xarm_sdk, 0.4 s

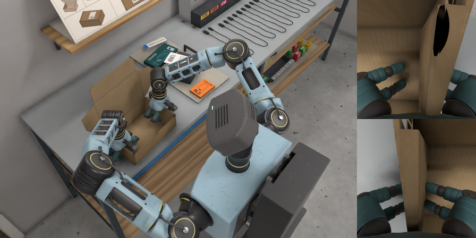R 513 -143 5, 0 8 -100, -2 100 8, 21, tips 19 -17 107, 19 19 107, -19 20 108, -19 -17 107. L 506 79 -3, 0 -2 -100, -2 100 -2, 36, tips 19 26 111, 19 -27 111, -19 -27 111, -19 26 111. Base. Camera -169 466 1122, 43 -46 -78, -76 -65 -3
right.set_servo_cartesian([512.8, -142.6, 4.6, 175.3, 0.1, -178.7])
right.set_gripper_position(157)
right.move_thumb(18.6, -17.4, 106.9)
right.move_index(18.6, 19.5, 107.5)
right.move_middle(-18.6, 19.5, 107.5)
right.move_ring(-18.6, -16.9, 106.9)
left.set_servo_cartesian([506.3, 79.0, -2.9, -178.8, 0.0, -179.0])
left.set_gripper_position(278)
left.move_thumb(18.6, 26.0, 110.5)
left.move_index(18.6, -26.7, 110.9)
left.move_middle(-18.6, -26.6, 110.9)
left.move_ring(-18.6, 26.4, 110.7)
base.move(0.0, 0.0, 0.0)

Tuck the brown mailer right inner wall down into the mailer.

right.set_servo_cartesian([513.8, -144.9, 4.8, 175.1, 0.0, -178.7])
right.set_gripper_position(0)
right.move_thumb(18.6, -12.9, 103.8)
right.move_index(18.6, 9.0, 101.0)
right.move_middle(-18.6, 8.4, 100.4)
right.move_ring(-18.6, -8.6, 101.7)
left.set_servo_cartesian([505.6, 79.7, -11.6, -179.3, -0.2, -179.2])
left.set_gripper_position(313)
left.move_thumb(18.7, 25.9, 110.5)
left.move_index(18.6, -32.6, 114.9)
left.move_middle(-18.6, -33.6, 114.7)
left.move_ring(-18.6, 26.8, 110.6)
base.move(0.0, -0.1, 0.0)
